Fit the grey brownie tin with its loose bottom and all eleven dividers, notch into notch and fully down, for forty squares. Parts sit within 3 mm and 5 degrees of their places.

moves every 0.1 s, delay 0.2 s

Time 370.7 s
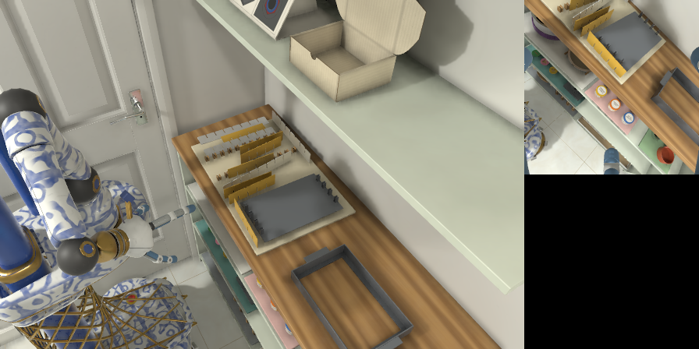C545 R441705412548554569579506440142t500418647i571541647m429541647e375635432

hold
B500498500
B499494500
B497488500
B496482500
B495476500
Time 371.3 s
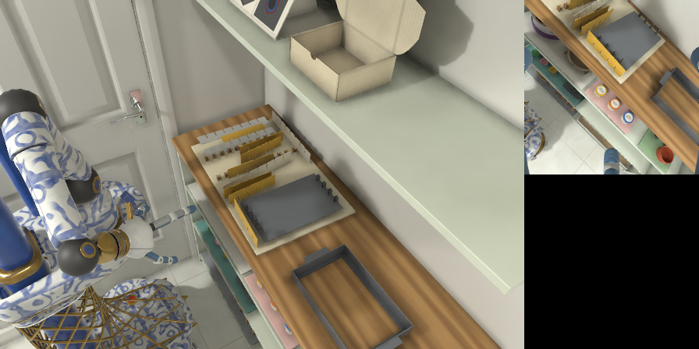C545 R442705411548554569579506439142t500418647i571541647m429541647e376635432

B494470500
B493465500
B492461500
B492458500
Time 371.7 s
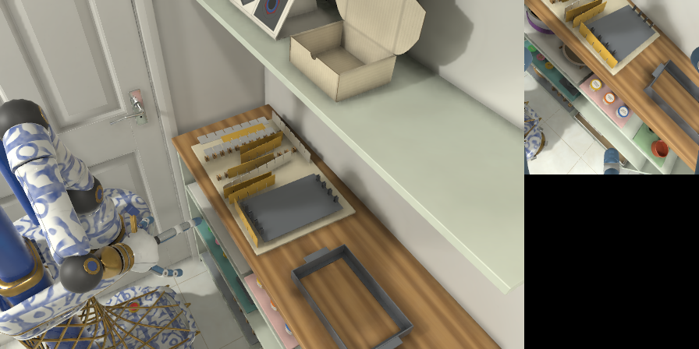C545 R446705401549554569579506439142t500418647i571541647m429541647e379635423

B491455500
B491453500
B490452500
B490452500
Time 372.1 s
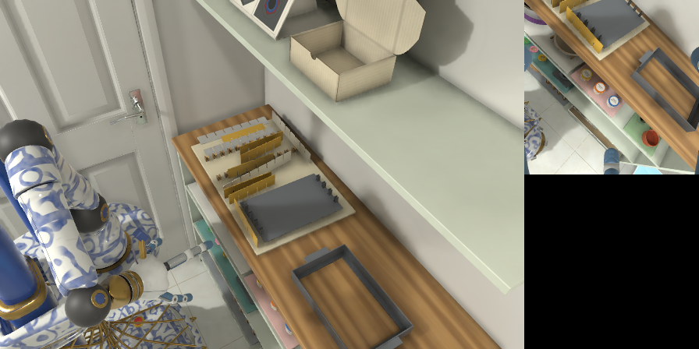C545 R454705385548554569579506439142t500418647i571541647m429541647e387635407

B490453500
B491455500
B491457500
B492460500
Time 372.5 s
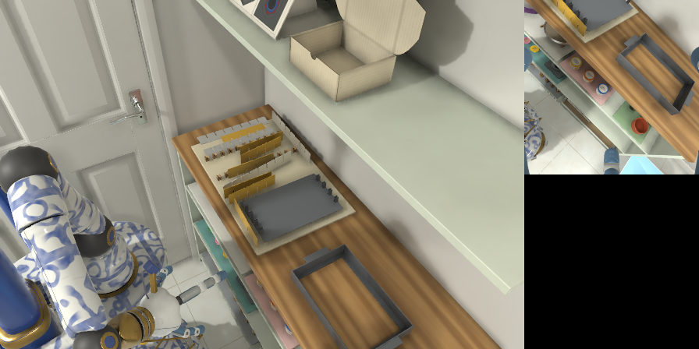C545 R462705366548554569579506440142t500418647i571541647m429541647e395635389

B493463500
B494468500
B494473500
B495479500
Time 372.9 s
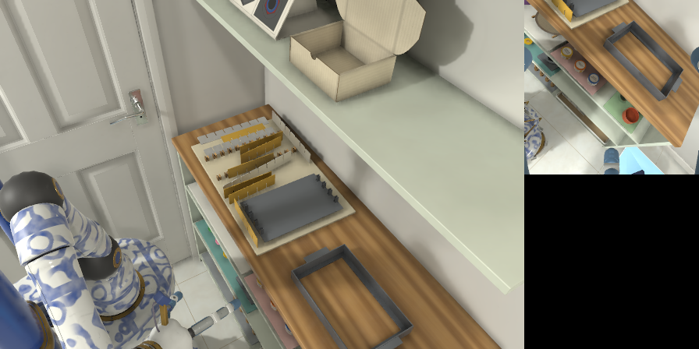C545 R470705351548554569579506440142t500418647i571541647m429541647e403635373

B497485500
B499492500
hold
hold
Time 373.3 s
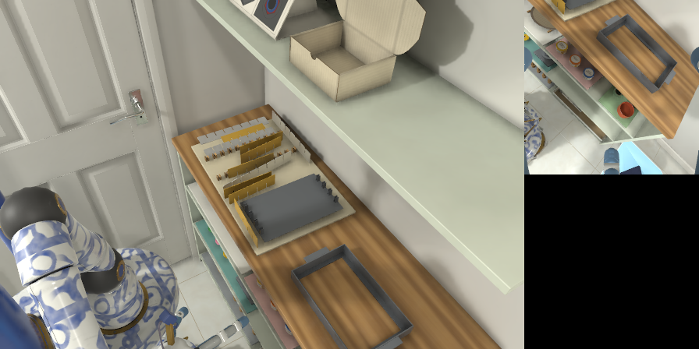C545 R473705344548554569579506440142t500418647i571541647m429541647e407635364

hold
hold
R503501505500497501500t500502500i499499500m501499500
R505501511499493501500t500507500i494497500m506497500
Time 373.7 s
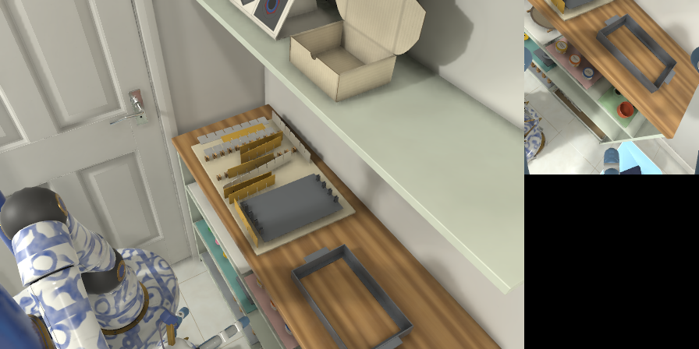C545 R473705344548554569579506440142t500418647i571541647m429541647e407635364

R509502518499489502500t500512500i490494500m510494500
R511503523498486503500t500511500i490495500m510495500
R515505529498482504500t500509499i491495499m509495499
R517505533497478504500t500506500i491495500m509495500
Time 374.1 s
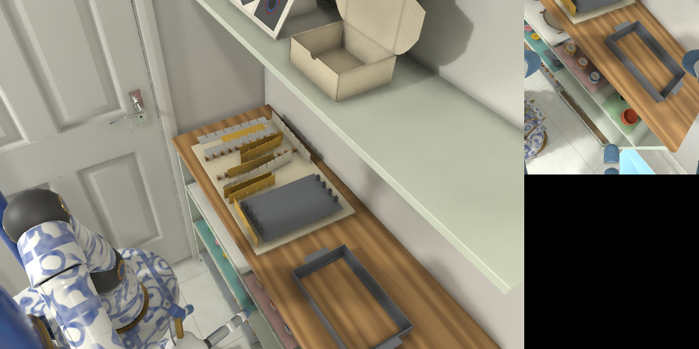C545 R475706349539555573586507449129t500428647i563536647m437536647e408635363

R519506537496474504500t500505500i491494500m509494500
R520506540495472504500t500505500i490494500m510494500
R520506542495472504500t500507500i490494500m510494500
R520505541494471504500t500508500i490494500m510494500
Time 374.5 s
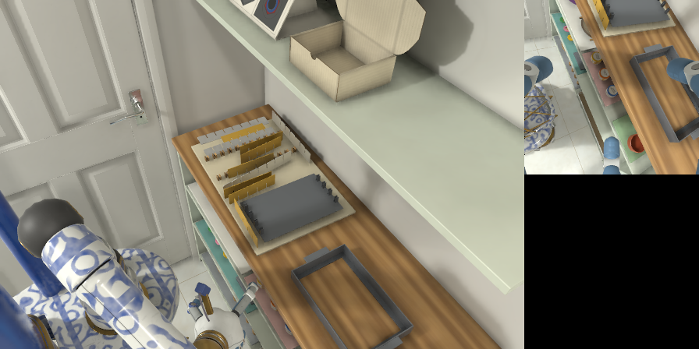C545 R482709363510561579597511479106t500436647i552530647m448530647e415637359

R519505540494471503500t500508500i490494500m510494500e535515489
R519505540494471502500t500508500i490494500m510494500
R517505539494471501500t500508500i496498500m504498500
R517505539493471500500t500508500i496498500m504498500
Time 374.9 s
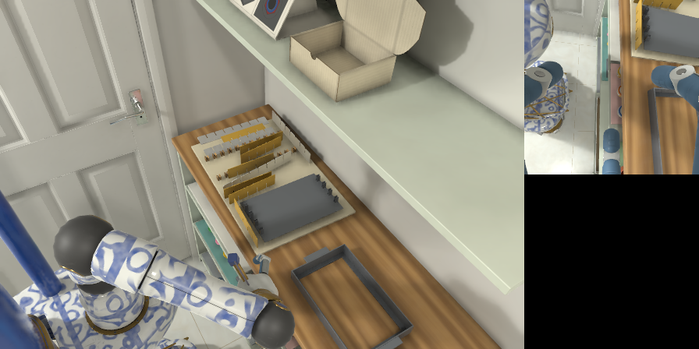C545 R489711379474567570597516520082t500446647i540523647m460523647e428642355

R517506539493471500500t500511500
R516506538493471499500t500507499i489493497m511494497
R516506538493471499500t500501500i499499500m501499500
R515505537493471498500t500501500i499500500m501500500
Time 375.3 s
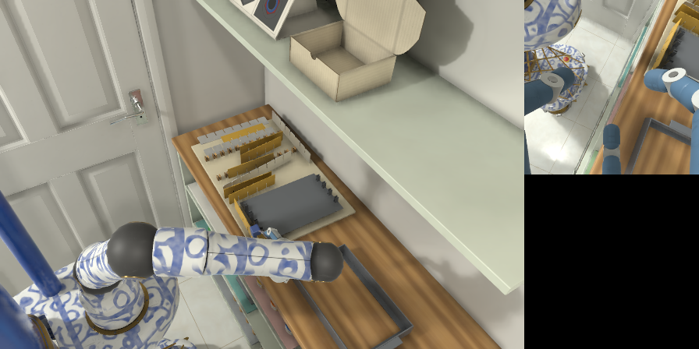C545 R495713392451572550583521552069t500455647i536521647m464521647e446650357

R514505537494471497500t500502500i504503501m496502501
R513505536494472496500
R511505531495476497500m498501500
R509505525496480497500e514509539
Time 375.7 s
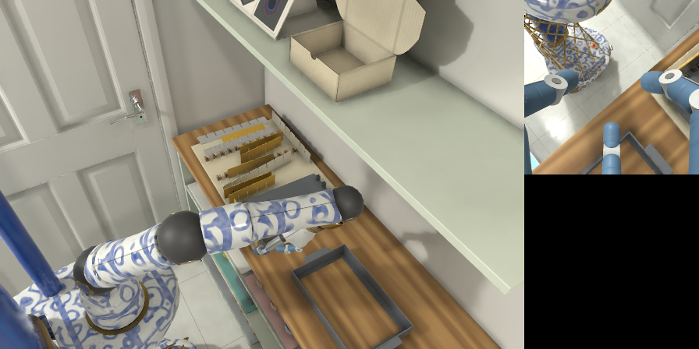C545 R502716408438577515551526582062t500459646i533519646m467519646e463658370

R508505521497482497500e502497553
R507504520497483497500e493492566
R507502520497483496500e488494570
R508502519497484495500e487500564
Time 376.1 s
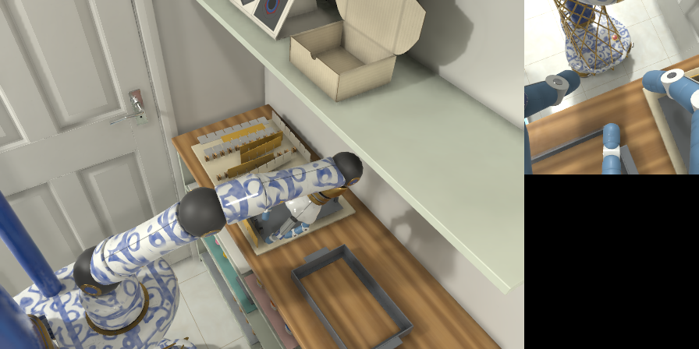C545 R506718418439579492526530592064t500460646i534520646m466520646e470662388

R508500520498483495500e487505557
R509503524497479495500e491512549
R511505530496474494500e494516541
R513506534496471493500
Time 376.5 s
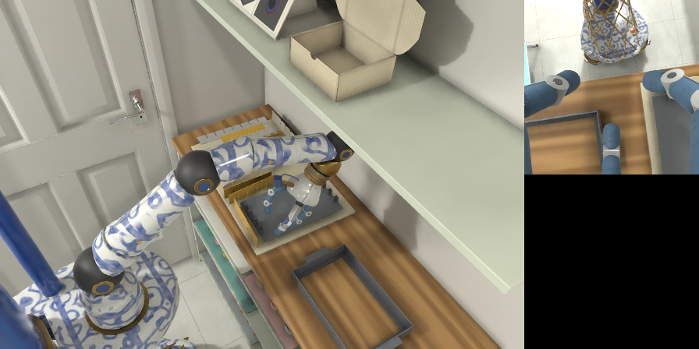C545 R509719426447581476505531595064t500460646i534520646m465520646e465662414

R513505535497470493500
R512506534498470493500
R512506534499471492500
R512506535500471492500
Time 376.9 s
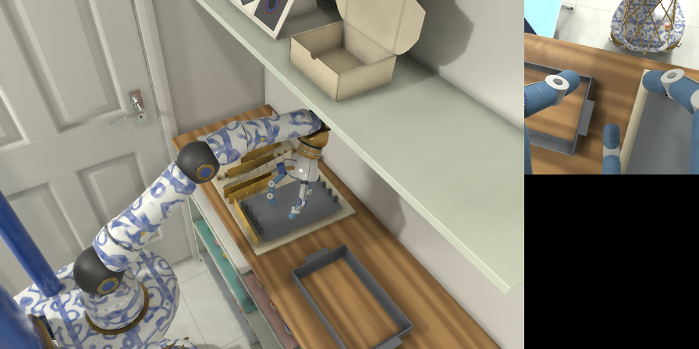C545 R515721439469583454470537588064t500460646i534520646m465520646e463669429

R513505534500471492500
R513505534501470492500
R513505534502470492500
R512505534503471492500
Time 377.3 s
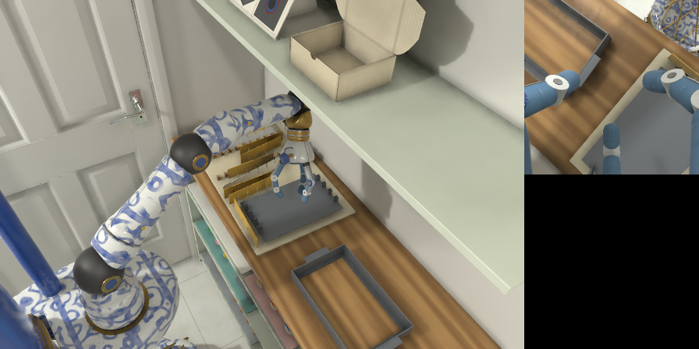C545 R522723453499585447440542568064t500460646i534520646m465520646e458670437

R513506535504471493500
R514506535504470493500
R514506535505470493500
R514506535506470494500
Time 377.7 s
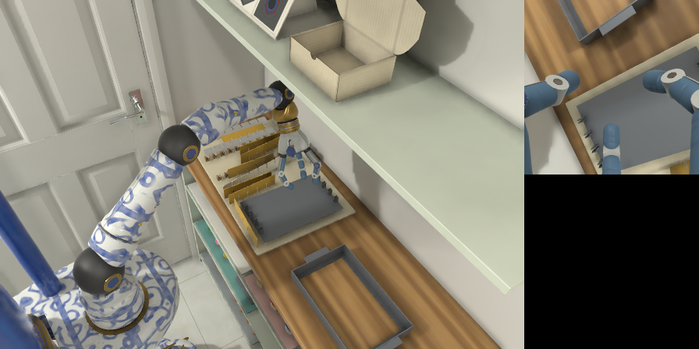C545 R528726468528585456421547540064t500460646i534520646m465520646e451667441

R516507534506471495500
R518511534507471495500
R519515533508470496500
R521520530508470496500
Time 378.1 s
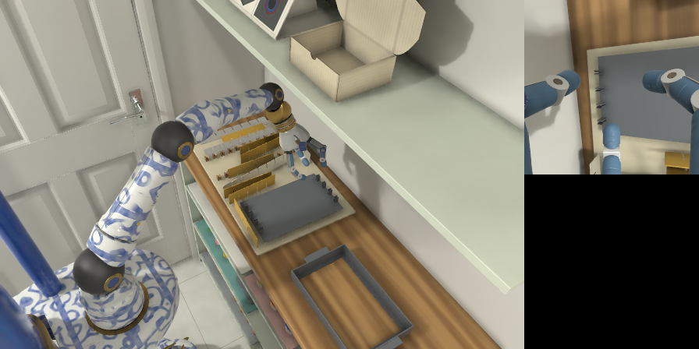C545 R535729483548585478414551507064t500460646i534520646m465520646e448663440

R522524526508471497500
R522528521508474498500
R521530515507476499500
R518529510506482499500
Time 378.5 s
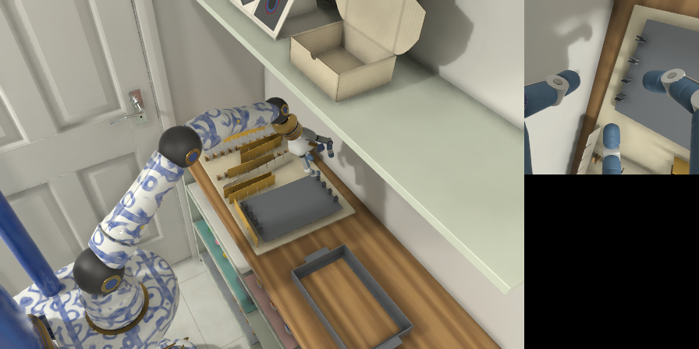C545 R543738497555583508420555477064t500460646i534520646m465520646e452664437

R516526507505488499500
R512522504503494500500
R509517502
R505510502
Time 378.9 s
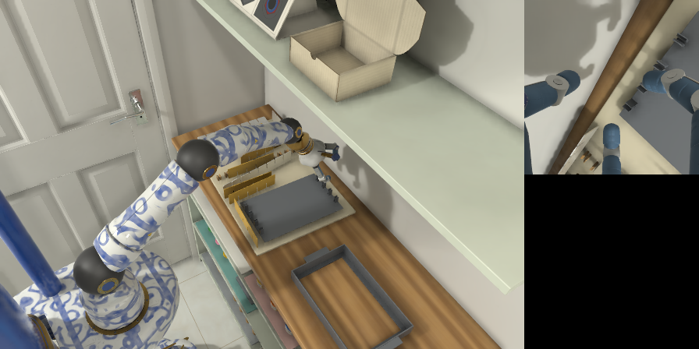C545 R550750502551582525427557462064t500460646i534520646m465520646e462671432

hold
hold
hold
hold
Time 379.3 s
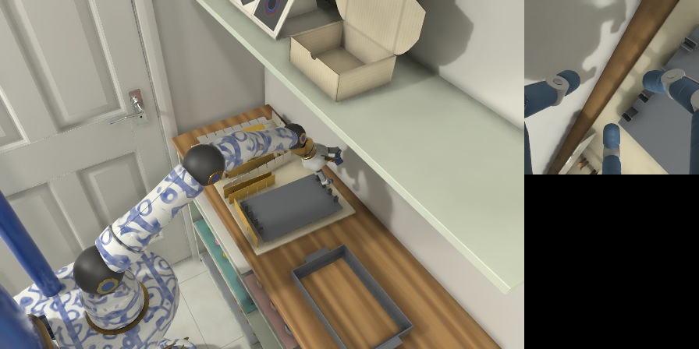C545 R552753503551582527427557462064t500460646i534520646m465520646e465675433

R504507490
R507514483
R506517485500501500500
R502516494
R500515500
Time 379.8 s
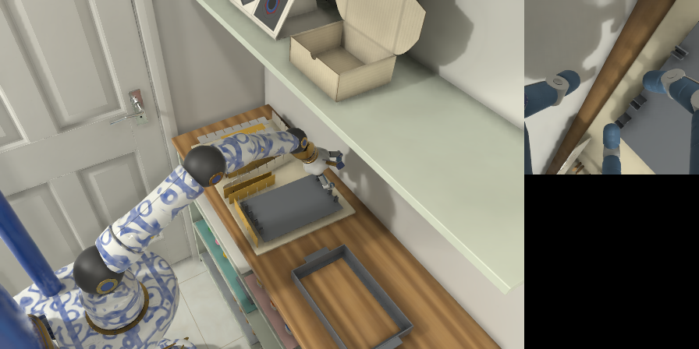C545 R553756499551582526427557462064t500460646i534520646m465520646e466675431

R500513501
R500511500
R500508500
R500505500
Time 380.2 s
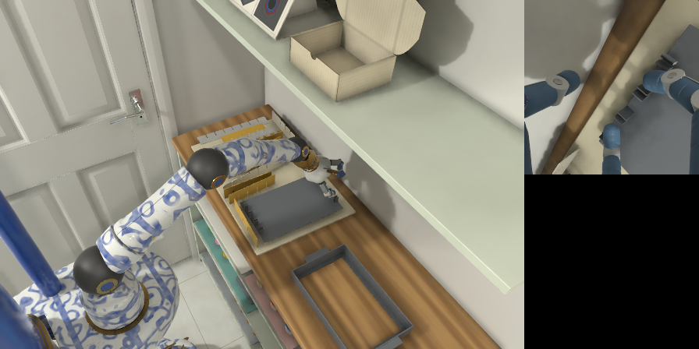C545 R554762498551582526427557463064t500460646i534520646m465520646e467677432

R500503500
hold
hold
Rt500502500i498499500m502499500
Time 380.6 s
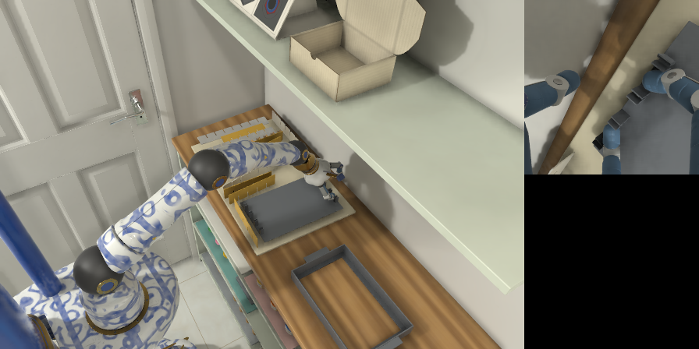C545 R554765498551582526427557463064t500460646i534520646m465520646e467679432

Rt500508500i493496500m507496500
Rt500511500i490494500m510494500
Rt500511500i490494500m510494500
Rt500511500i496498500m499501500
Rt500501499i495498498m505498498
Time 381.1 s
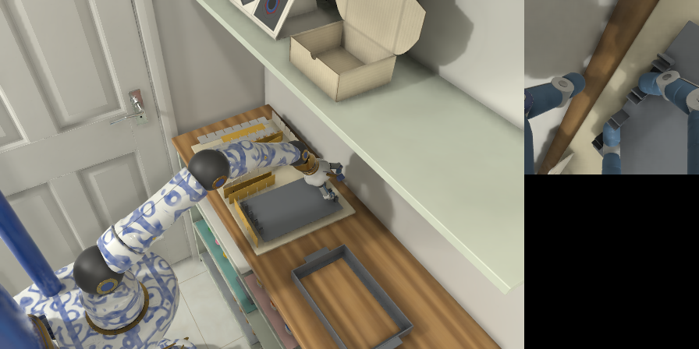C545 R554765498551582526427557463052t500467646i529517647m470517647e467679432

Rt500503497i488494495m513494495
Rt500508495i481490491m521489491
Rt500510496i479489491m522489491
hold
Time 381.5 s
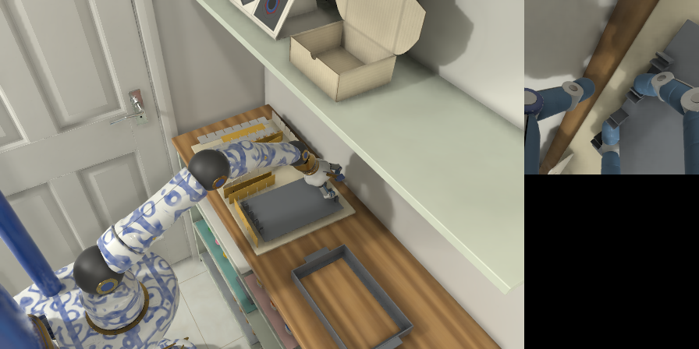C545 R554765498551582526427557463044t500474645i527515647m471515647e467679432

Ri480494492
hold
hold
hold
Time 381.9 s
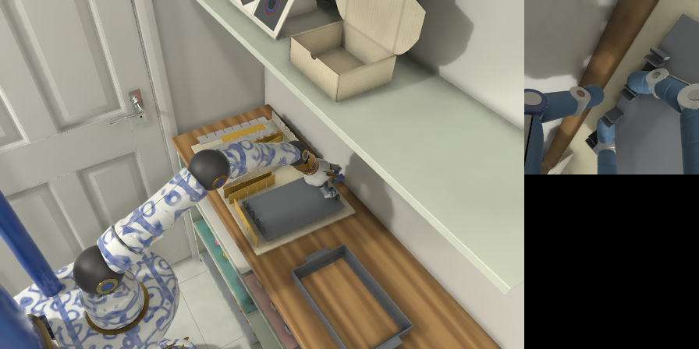C545 R554765498551582526427557463033t500484641i527508645m472509645e467679432

Rt500499500
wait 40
R499496499501500499500
R499492499501500498500
R498486499501500497500
R497482499502500496500
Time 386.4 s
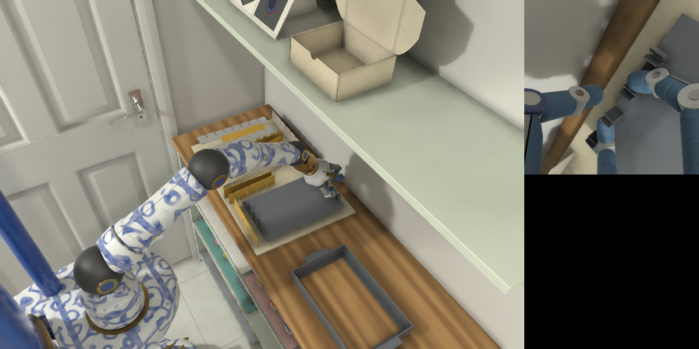C545 R554765498552581527427558463034t500483641i527508645m472509645e467678432

R495476497502500496500
R492472496502500495500
R490468495503500495500
R488465494503500494500
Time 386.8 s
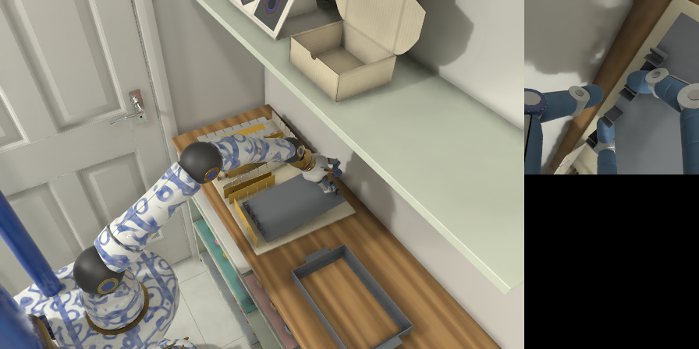C545 R553756497556578529431563465034t500483641i527508645m472509645e463672432

R485461492503500494500
R482459491503500494500
R479459489503500493500
R476460488503500493500
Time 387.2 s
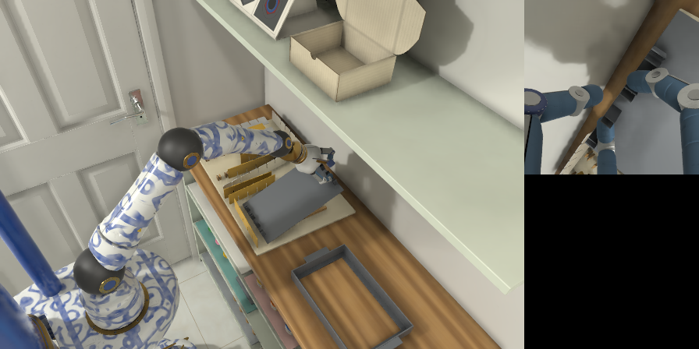C545 R547741494563571532437570468034t500483641i527508645m472509645e454660430

R473462486503500493500
R471464485503500493500
R469467484503500493500
R468471484503500494500
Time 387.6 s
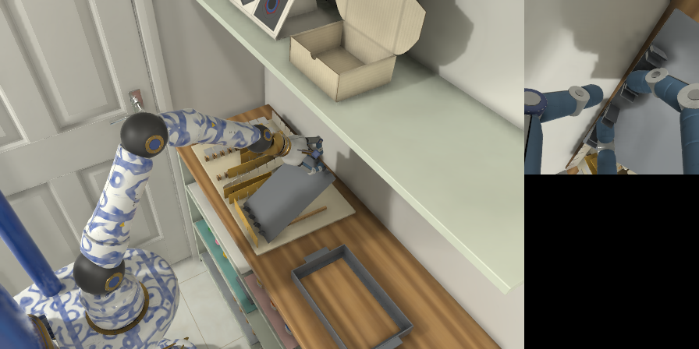C545 R538725489569562536445578471034t500483641i527508645m472509645e437647427

R468475483503501494500
R468478483503501494500
R468481483503501493500
R469484484502500494500
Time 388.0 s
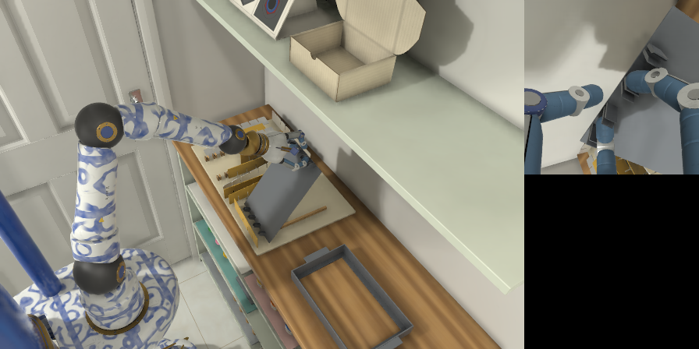C545 R525713483575554539452584476034t500483641i527507645m472508645e416641427

R471487485502500494500
R473489485502501495500
R475491487502501495500
R478493489501500496500e471503494
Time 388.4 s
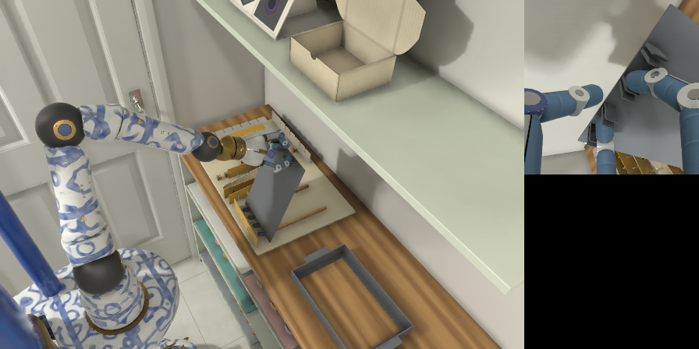C545 R512707476579546541459589479034t500483641i527507645m472508645e397640426

R483493491501500497500
R487492492501500498500
R490490494501500498500
R492489496
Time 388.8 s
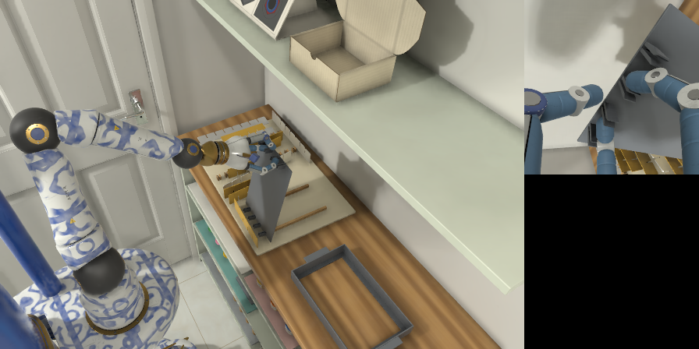C545 R504704472581541542464591482034t500483641i527507645m472508645e384641424

R495485498
R498481499
R500477500
R501475499
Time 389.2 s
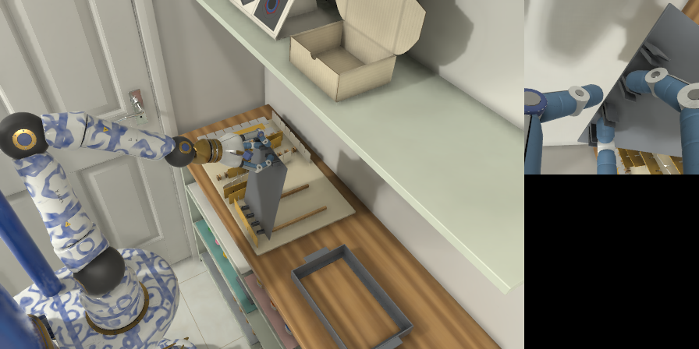C545 R501699470582539542465592482034t500483641i527507645m472509645e380641420

R504473496500502500500
R509474491500503500500
R517481483500506500500
R524489475500509500500
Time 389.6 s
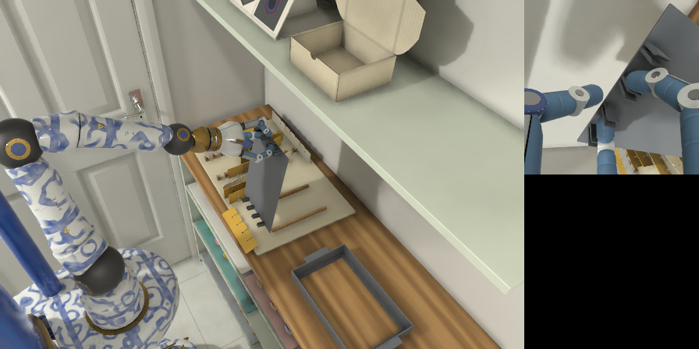C545 R502689469582539541465592483034t500483641i527508645m472509645e381637411

R529495469500512499500
R531498467500513499500
R532499467500514500500
R532499467500515500500
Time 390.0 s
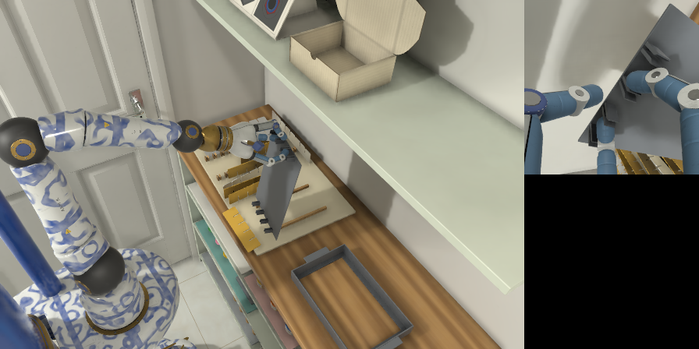C545 R512685458587539530463592487034t500483641i527508645m472509645e385636410

R532500466500516500500
R532499466500516500500
R532499466500516500500
R530499465500515500500
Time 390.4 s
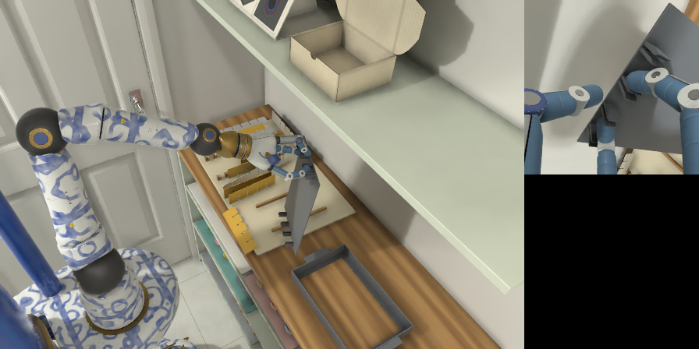C545 R526685444591539510461592496034t500483641i527508645m472509645e391638419

R529499465500515500500
R528499465500515500500
R526500468500513500500e526509518
R524500471500512500500e525509515
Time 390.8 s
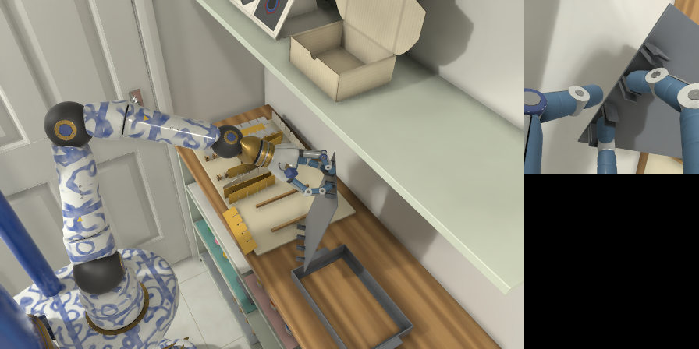C545 R538685428591539490461592504034t500483641i527508645m472509645e401640427

R521502474500510500500
R519505476500509500500
R516507479500508500500
R514508483500506500500
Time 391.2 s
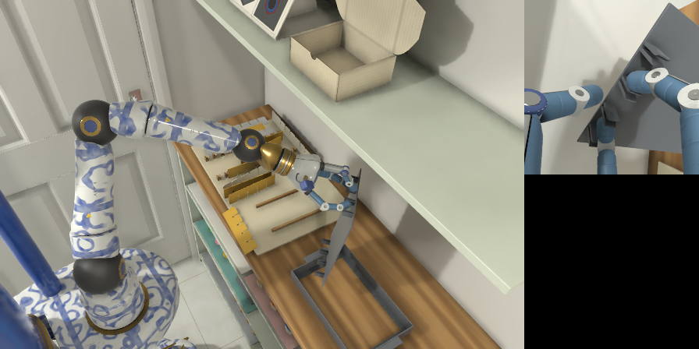C545 R547685418589539477462592510034t500483641i527508645m472509645e412644433

R511507486500505500500
R509506488
R506505491500502500500
R504503494
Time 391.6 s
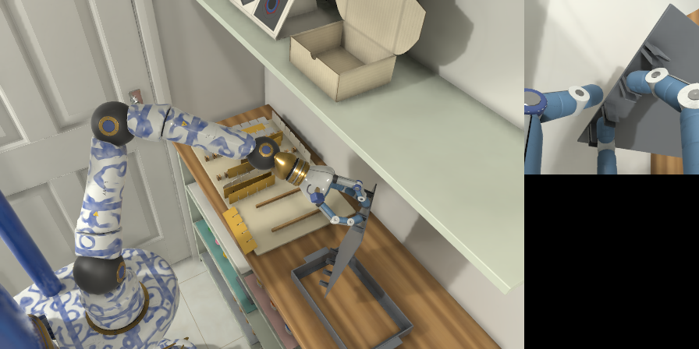C545 R554689409586539468463592514034t500483641i527508645m472509645e420647436

R502501497
hold
hold
hold
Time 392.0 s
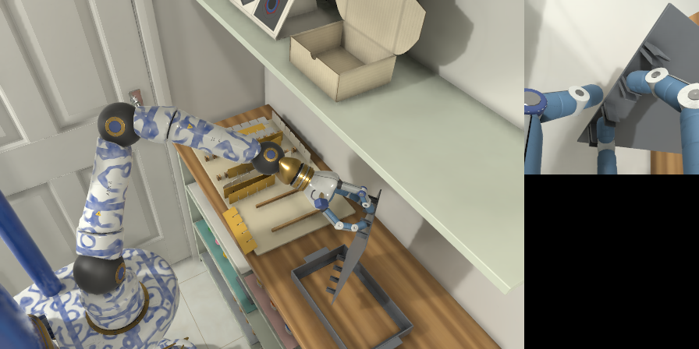C545 R556691407586539467463592514034t500483641i527508645m472509645e423648437

hold
hold
hold
hold
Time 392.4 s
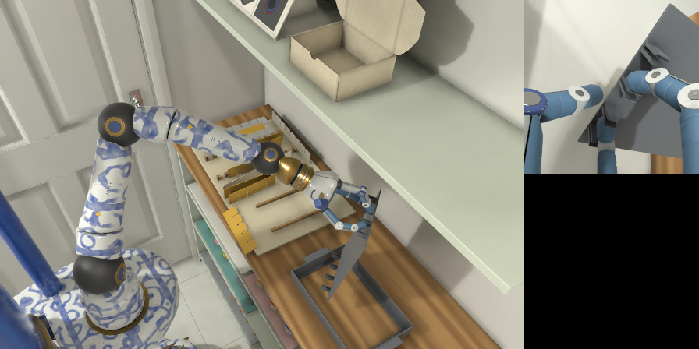C545 R556691407586539467463592514034t500483641i527508645m472509645e423648437

hold
hold
hold
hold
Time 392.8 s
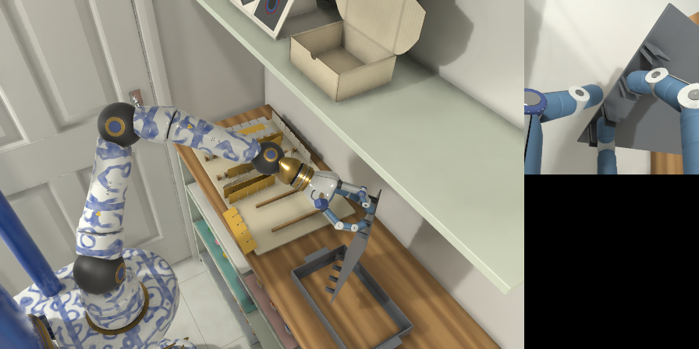C545 R556691407586539467463592514034t500483641i527508645m472509645e423648437

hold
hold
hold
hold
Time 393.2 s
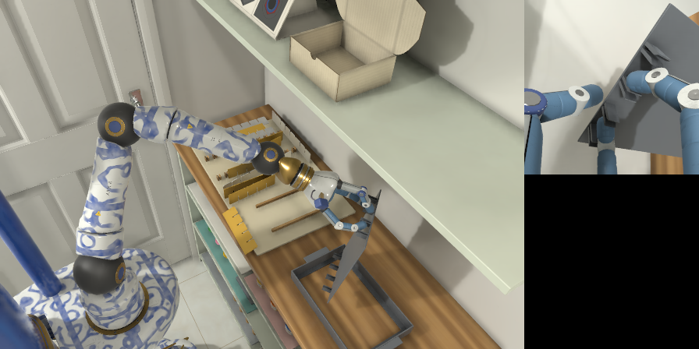C545 R556691407586539467463592514034t500483641i527508645m472509645e423648437

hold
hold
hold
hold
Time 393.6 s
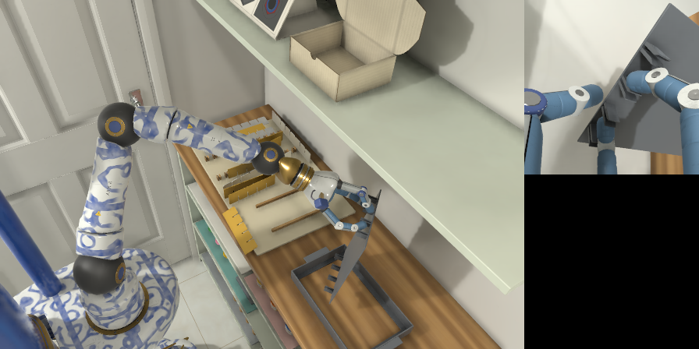C545 R556691407586539467463592514034t500483641i527508645m472509645e423648437

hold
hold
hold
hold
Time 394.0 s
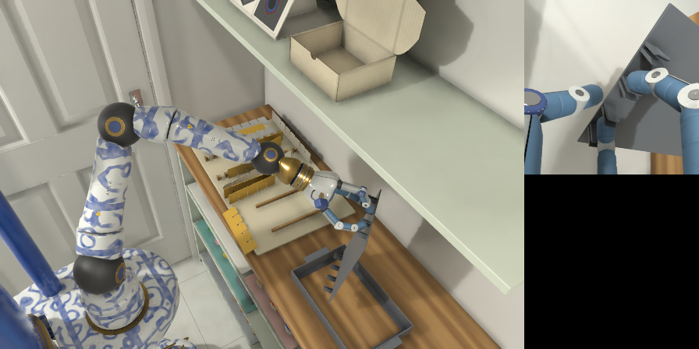C545 R556691407586539467463592514034t500483641i527508645m472509645e423648437

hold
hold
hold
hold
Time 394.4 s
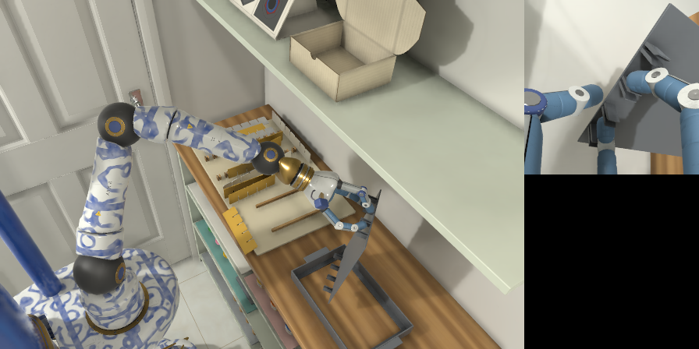C545 R556691407586539467463592514034t500483641i527508645m472509645e423648437

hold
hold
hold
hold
